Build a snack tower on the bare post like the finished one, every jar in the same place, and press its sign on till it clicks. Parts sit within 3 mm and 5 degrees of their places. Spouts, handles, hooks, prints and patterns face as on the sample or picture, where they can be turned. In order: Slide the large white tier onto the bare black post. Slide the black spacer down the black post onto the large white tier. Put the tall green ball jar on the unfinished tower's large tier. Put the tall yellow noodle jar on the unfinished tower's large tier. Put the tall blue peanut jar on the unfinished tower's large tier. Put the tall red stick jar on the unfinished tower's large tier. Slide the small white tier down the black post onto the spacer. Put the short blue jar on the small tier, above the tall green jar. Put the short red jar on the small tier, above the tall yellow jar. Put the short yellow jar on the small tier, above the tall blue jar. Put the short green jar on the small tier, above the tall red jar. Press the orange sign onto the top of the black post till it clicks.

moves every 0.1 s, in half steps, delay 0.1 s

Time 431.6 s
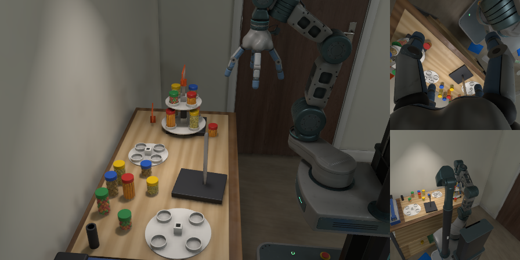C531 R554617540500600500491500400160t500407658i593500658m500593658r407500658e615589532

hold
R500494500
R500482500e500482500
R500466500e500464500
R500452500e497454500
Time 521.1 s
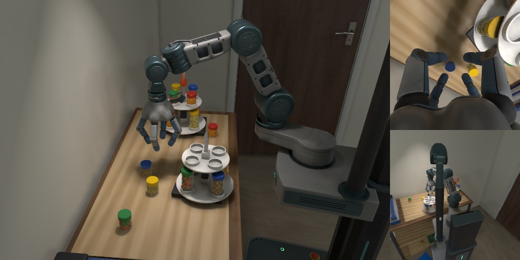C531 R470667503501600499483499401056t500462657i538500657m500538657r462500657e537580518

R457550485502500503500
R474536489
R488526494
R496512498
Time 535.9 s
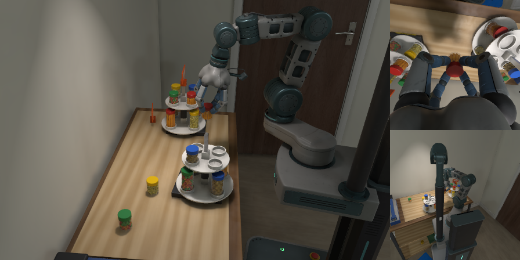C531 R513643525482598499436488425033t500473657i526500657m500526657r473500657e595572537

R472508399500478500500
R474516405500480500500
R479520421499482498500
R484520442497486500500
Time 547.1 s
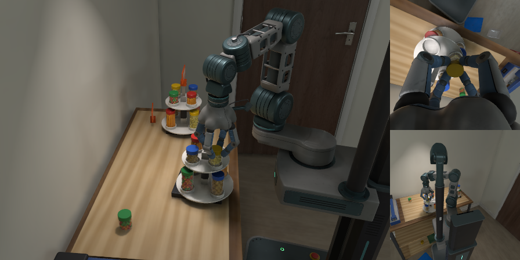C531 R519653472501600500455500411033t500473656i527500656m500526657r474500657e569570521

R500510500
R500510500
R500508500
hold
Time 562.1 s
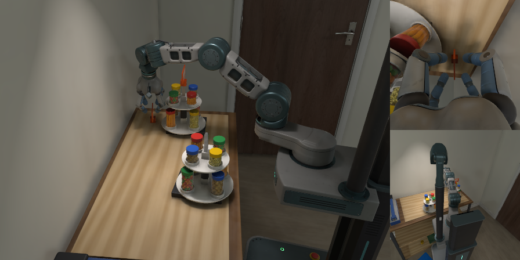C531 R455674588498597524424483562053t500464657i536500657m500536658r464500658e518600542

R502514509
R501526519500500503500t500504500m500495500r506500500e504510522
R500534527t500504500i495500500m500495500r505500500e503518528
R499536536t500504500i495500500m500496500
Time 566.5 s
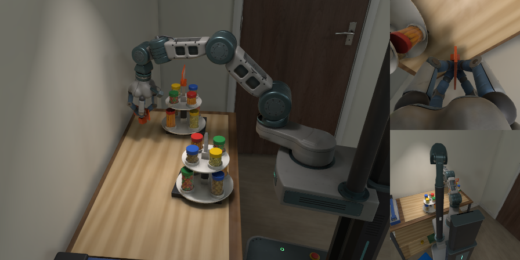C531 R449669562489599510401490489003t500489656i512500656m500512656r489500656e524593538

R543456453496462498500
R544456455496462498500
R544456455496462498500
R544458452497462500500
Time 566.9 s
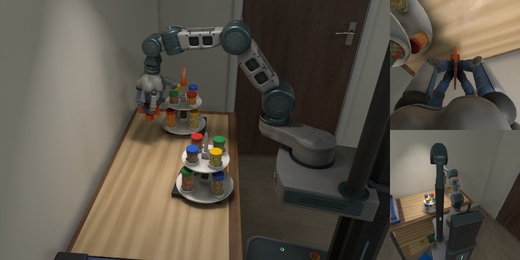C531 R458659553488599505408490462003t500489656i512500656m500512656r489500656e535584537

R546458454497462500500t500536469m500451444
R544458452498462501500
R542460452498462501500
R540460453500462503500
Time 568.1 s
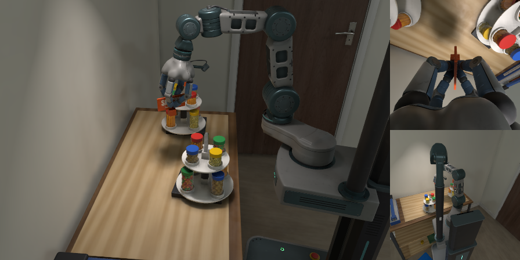C531 R483636521480598493468486406003t500489656i512500656m500512656r489500656e567571533

R535478447502462503500
R535480447502462503500
R537484445501462502500
R538486447500462500500
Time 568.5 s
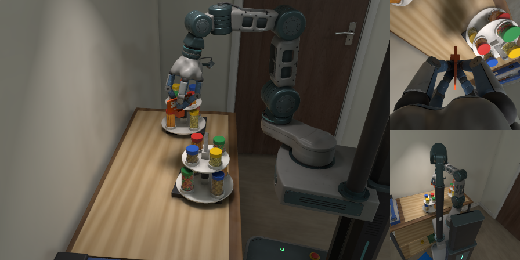C531 R491632509479597489496488401003t500489656i512500656m500512656r489500656e574570532

R539488449500462497500
R541488447500462497500
R541490447498462497500
R540494450498462497500
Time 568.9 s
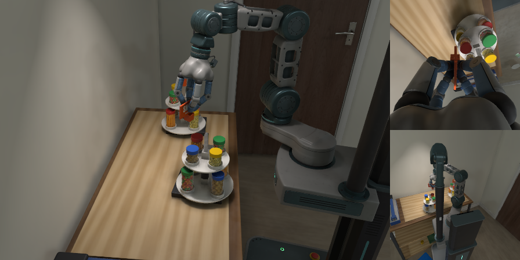C531 R499629498484597484524488404003t500489656i512500656m500512656r489500656e576570532

R540496453496464495500
R540500453496466495500
R533504461496472495500
R526506468495478496500
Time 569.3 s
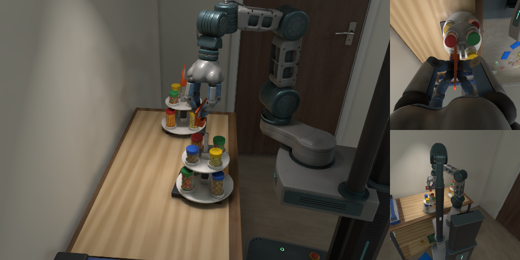C531 R508628488491597479547486413003t500489656i512500656m500512656r489500656e576570532

R517506480495484496500t500536470m501450443r549500444
R512508489498490497500
hold
R503504498
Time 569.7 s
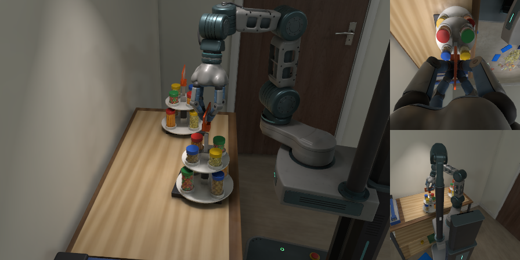C531 R511629484495597476556483419003t500489656i512500656m500512656r489500656e574570531

hold
R500500500
hold
R498502501498498501500
R500506503497496500500
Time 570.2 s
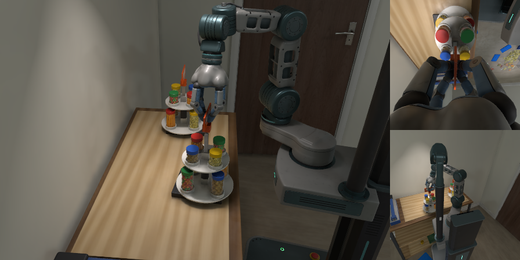C531 R512630483495597476556483419003t500489656i512500656m500512656r489500656e574570531

R500510503
R500512503
R501512502
R501510502
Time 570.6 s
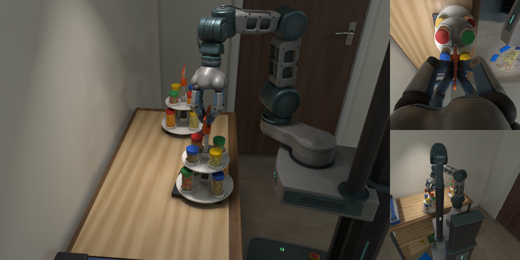C531 R512632484496597475557482420003t500489656i512500656m500512656r489500656e574570531

R498510501
R499512498
R500512500
R500512500
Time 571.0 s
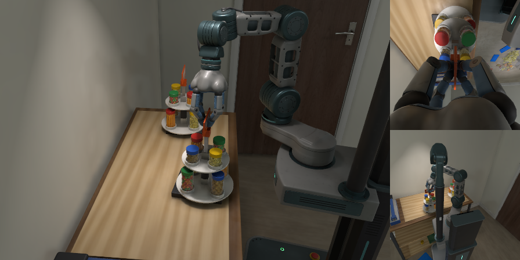C531 R511634484496597475557482420003t500489656i512500656m500512656r489500656e575570532

R500512500
R500510500
R500510500
R500510500t501535471m501450443r549499444
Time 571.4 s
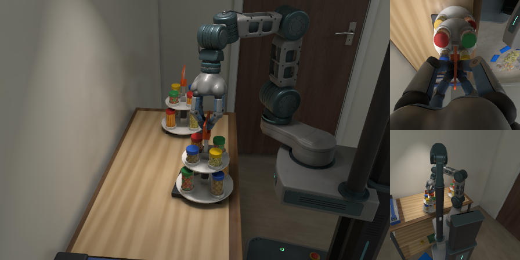C531 R512637484496597475557482420003t500489656i512500656m500512656r489500656e576570532

R500500500
hold
Rt501535471i450499444m501450442
hold
hold
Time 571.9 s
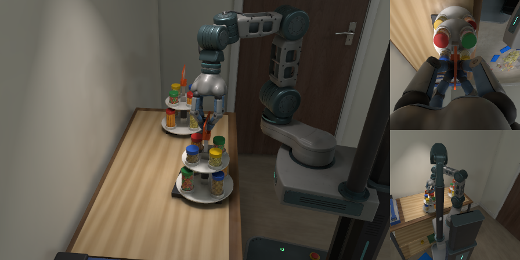C531 R512637484496597475557482420003t500489656i512500656m500512656r489500656e576570532

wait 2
R500502500
R500508500
R500512500
R500516500500498500500
R500520500
R497500500t500537467m500451444
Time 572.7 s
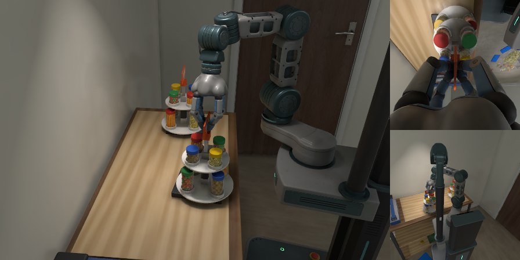C531 R512637484495597475557482420003t500489655i512500656m500512656r489500656e576570532

R497498500
hold
hold
hold
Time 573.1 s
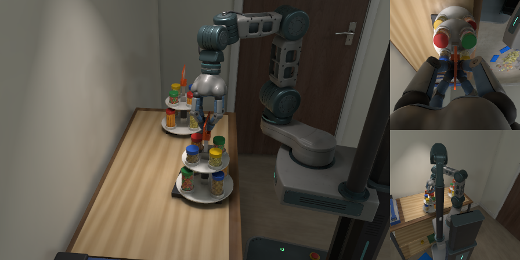C531 R512637484496597475557482420003t500489655i512500656m500512656r489500656e576570532

hold
R500498500
hold
hold
R500496500
R500496500500500500500
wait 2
Rt500521486i468500477m500469477r531500477
R500494500t500501500i499500500m500499500r499500500
Rt500498500i502500500m500502500r498500500
R499494498t500496499i504500499m500504499r496500499
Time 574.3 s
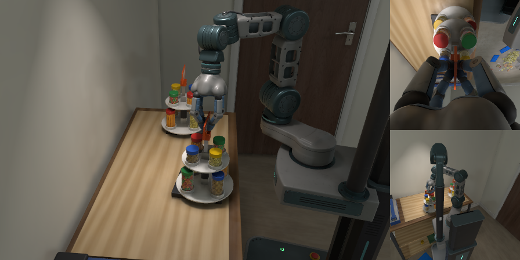C531 R512637484496597475557482420005t500488656i513500657m500513656r488500656e576570532

R500490500t500490499i510500499m500510499r490500499
R500484500501500502500t500474500i524500499m500525499r475500500
R501470502501500504500t500465501i536500500m500536500r465500501
R503454500502502506500t500462501i539500501m500539501r461500501
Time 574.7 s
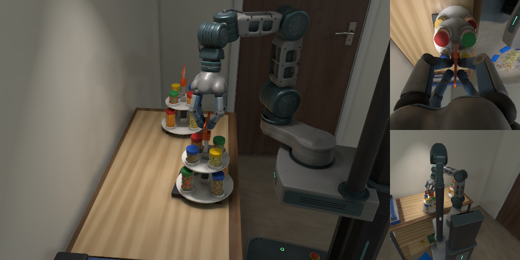C531 R511635484495597475557482420028t500476656i524500656m500524656r477500656e576570532

R505442504503502510500t500464501i539500501m500538501r461500501
R509440506505502514500t500464500i538500500m500538500r461500500
R518448511506502515500t500470501i534500500m500535500r464500500
R525458517505502516500t500479499i523500499r476500499
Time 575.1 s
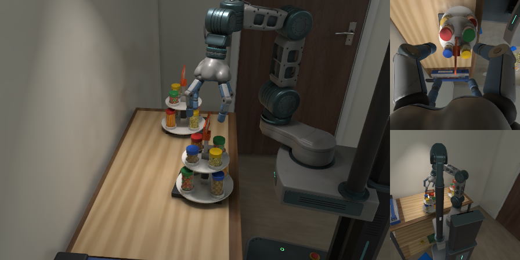C531 R512624485487597477557488419122t500428658i571500658m500570658r430500659e580570533

R536472525503500515500
R545482534503500510500
R550490538502502506500
R547494537502502503500t500499500
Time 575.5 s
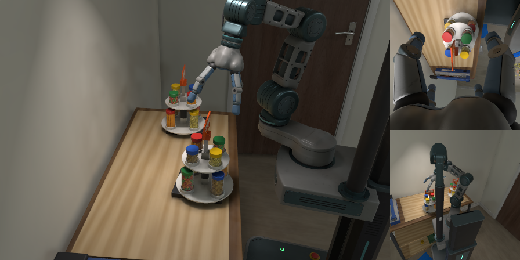C531 R519617490477595480558497418160t500407657i593500657m500594658r406500658e593573537

R536498528
R522500516
R510502507
hold
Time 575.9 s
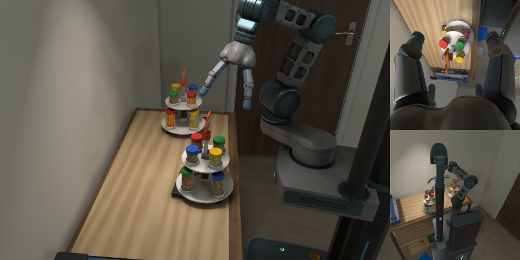C531 R527616496475595481557499418160t500406657i594500657m500594658r406500657e601575541

hold
hold
hold
hold
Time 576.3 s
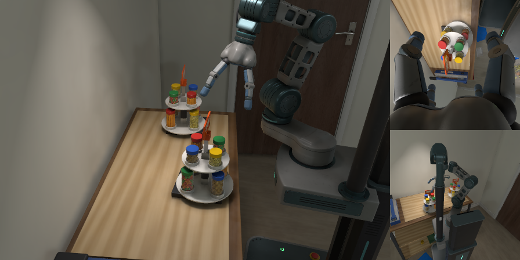C531 R527616496476595481557498418160t500406657i594500657m500594658r406500657e601575541

hold
hold
hold
hold
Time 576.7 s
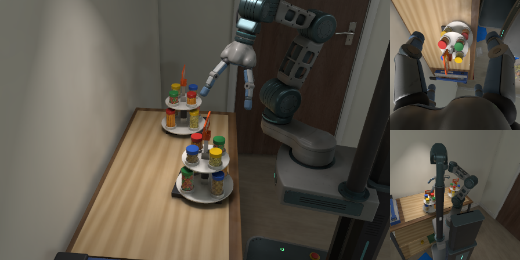C531 R527616496476595481557498418160t500406657i594500657m500594658r406500657e601575541

hold
hold
hold
hold
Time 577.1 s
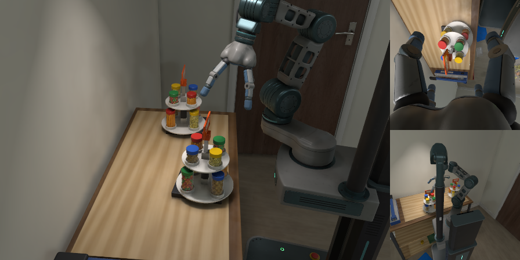C531 R527616496476595481557498418160t500406657i594500657m500594658r406500657e601575541

done
